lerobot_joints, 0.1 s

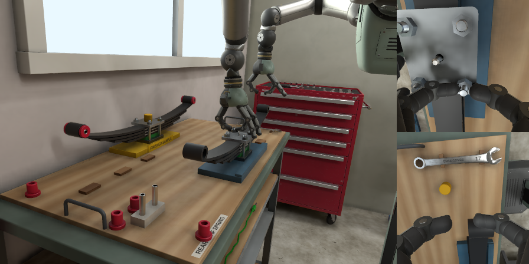R joints 117 54 -126 119 -71 7 -29, 456 -300 189, 0 -1 -100, -100 0 0, 23, tips 0 -21 128, 23 98 133, 0 20 131, -23 102 129. L joints 100 14 -120 101 -63 10 -11, 455 59 99, -11 2 -99, 99 -10 -11, 11, tips 0 17 129, 23 -78 145, 0 -12 131, -23 -78 145. Torso joints 807. Base. Camera 183 967 343, 39 -88 -26, -91 -42 5
{"right_j1.pos": 117.0, "right_j2.pos": 54.1, "right_j3.pos": -125.9, "right_j4.pos": 118.7, "right_j5.pos": -71.3, "right_j6.pos": 7.1, "right_j7.pos": -29.2, "right_grip.pos": 19, "right_thumb_x.pos": 0.0, "right_thumb_y.pos": -21.5, "right_thumb_z.pos": 128.5, "right_index_x.pos": 23.0, "right_index_y.pos": 98.3, "right_index_z.pos": 133.0, "right_middle_x.pos": 0.0, "right_middle_y.pos": 19.7, "right_middle_z.pos": 131.0, "right_ring_x.pos": -23.0, "right_ring_y.pos": 102.3, "right_ring_z.pos": 129.5, "left_j1.pos": 99.5, "left_j2.pos": 14.0, "left_j3.pos": -120.3, "left_j4.pos": 100.7, "left_j5.pos": -62.5, "left_j6.pos": 10.3, "left_j7.pos": -10.8, "left_grip.pos": 9, "left_thumb_x.pos": 0.0, "left_thumb_y.pos": 16.7, "left_thumb_z.pos": 128.6, "left_index_x.pos": 23.0, "left_index_y.pos": -77.9, "left_index_z.pos": 144.9, "left_middle_x.pos": 0.0, "left_middle_y.pos": -11.9, "left_middle_z.pos": 130.8, "left_ring_x.pos": -23.0, "left_ring_y.pos": -77.8, "left_ring_z.pos": 144.7, "t1.pos": 807.4, "forward.pos": 0.0, "left.pos": 0.0, "turn_left.pos": 0.0}

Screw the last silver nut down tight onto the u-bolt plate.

{"right_j1.pos": 117.0, "right_j2.pos": 54.1, "right_j3.pos": -125.9, "right_j4.pos": 118.6, "right_j5.pos": -71.3, "right_j6.pos": 7.1, "right_j7.pos": -29.2, "right_grip.pos": 19, "right_thumb_x.pos": 0.0, "right_thumb_y.pos": -22.0, "right_thumb_z.pos": 128.6, "right_index_x.pos": 23.0, "right_index_y.pos": 101.9, "right_index_z.pos": 129.3, "right_middle_x.pos": 0.0, "right_middle_y.pos": 19.6, "right_middle_z.pos": 131.0, "right_ring_x.pos": -23.0, "right_ring_y.pos": 102.3, "right_ring_z.pos": 129.5, "left_j1.pos": 99.5, "left_j2.pos": 13.9, "left_j3.pos": -120.4, "left_j4.pos": 100.5, "left_j5.pos": -62.5, "left_j6.pos": 10.4, "left_j7.pos": -11.1, "left_grip.pos": 10, "left_thumb_x.pos": 0.0, "left_thumb_y.pos": 17.5, "left_thumb_z.pos": 128.4, "left_index_x.pos": 23.0, "left_index_y.pos": -77.5, "left_index_z.pos": 145.1, "left_middle_x.pos": 0.0, "left_middle_y.pos": -12.9, "left_middle_z.pos": 130.8, "left_ring_x.pos": -23.0, "left_ring_y.pos": -77.8, "left_ring_z.pos": 144.5, "t1.pos": 807.3, "forward.pos": 0.1, "left.pos": 0.1, "turn_left.pos": 0.0}
